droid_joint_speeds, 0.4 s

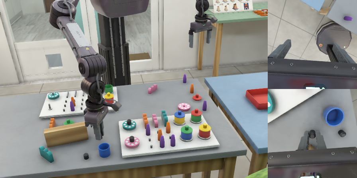R joints 72 36 -104 42 -62 7 56, 575 -386 42, 0 0 -100, 70 -71 0, 17. L joints -5 104 -22 135 -60 -8 130, 283 349 173, 0 0 -100, 0 -100 0, 110. Torso joints 815. Base. Camera 1392 -647 686, -78 40 -47, 48 87 -5

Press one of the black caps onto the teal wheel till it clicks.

[0.21, 0.79, 0.19, 1.22, -0.25, -0.36, 0.30, 1.00, 0.00, 0.00, 0.00, 0.00, 0.00, 0.00, 0.00, 0.00, -0.001, 0.000, 0.000, 0.000]
